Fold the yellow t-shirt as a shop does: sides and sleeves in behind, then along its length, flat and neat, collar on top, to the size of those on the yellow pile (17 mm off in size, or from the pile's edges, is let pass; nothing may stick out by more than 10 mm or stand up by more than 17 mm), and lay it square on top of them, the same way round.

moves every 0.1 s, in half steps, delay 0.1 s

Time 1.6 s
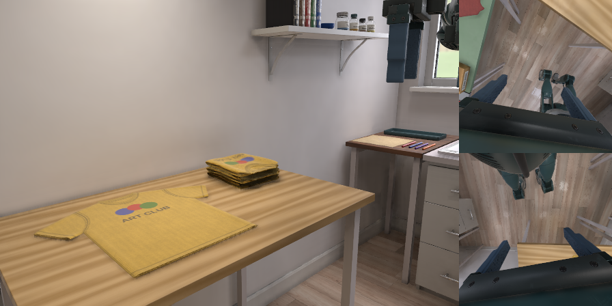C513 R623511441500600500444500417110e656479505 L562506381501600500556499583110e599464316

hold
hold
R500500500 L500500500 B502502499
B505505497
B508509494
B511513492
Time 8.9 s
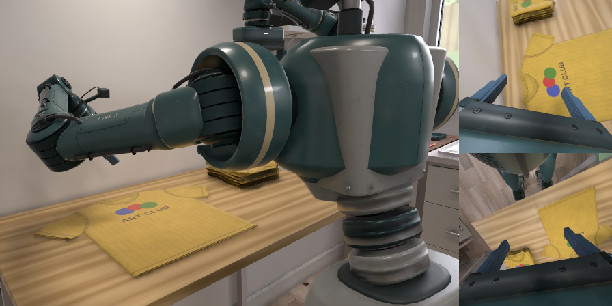C513 R516511455500600500415500448110e572479500 L423557492543583536518532407110e428526407

L547502565502560555500e537450579
L537492556500556553500e541452570
Re500500500 L527484548499552549500e542452561
L518478541497548547500e542450549
L512476534496542543500e538456542
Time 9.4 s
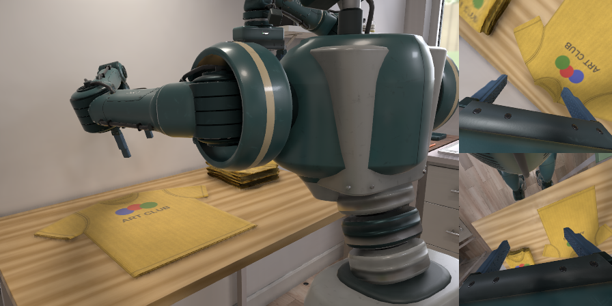C513 R516511455500600500415500448110e572479500 L433556507515597520454524414110e439513425

L510472531497534537500e534462532
L504474524498528531500
L501476518497524527500
L501480514496518521500
L502486510498510513500
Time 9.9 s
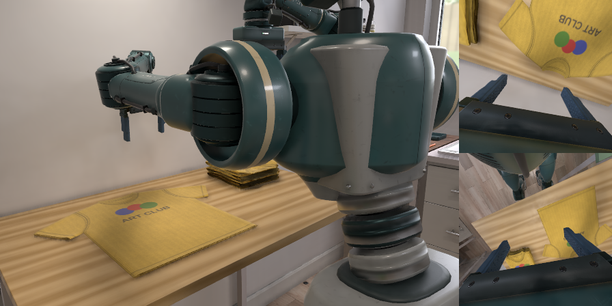C513 R516511455500600500415500448110e572479500 L435549514490598516428504431110e447506432

L501492506499504506500
hold
L500500500
hold
hold
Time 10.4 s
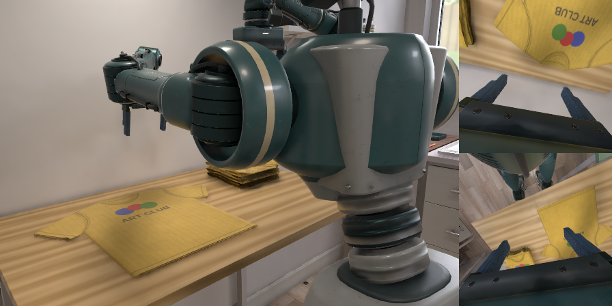C513 R516511455500600500415500448110e572479500 L435548515486598515425500433110e448505432

R500506500500504500460 L500502500500500500460
R498512498500510500460e509490496 L500504500500500500460
R496520499500518500460e513480492 L500508500500500500460
R496524499500524500460e509486494 L500510500500500500460
R493530497500530500460e502496500 L500510500500500500460
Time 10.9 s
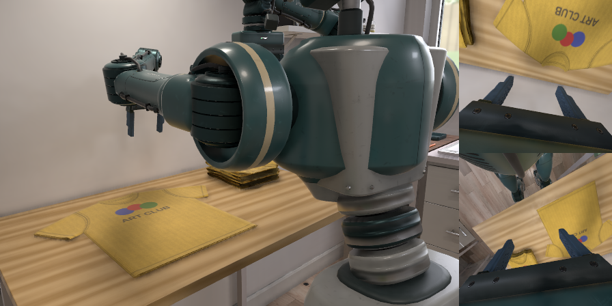C513 R515514455500600500409500458082e574477499 L435549515486598515425500433077e447506432

R493536497500534500463e498500500 L500512502
R493538495500536500500 L498514502
R493540495500536500500 L500514502
R491540496500536500500 L500514500
R491538498500536500500 L500514500
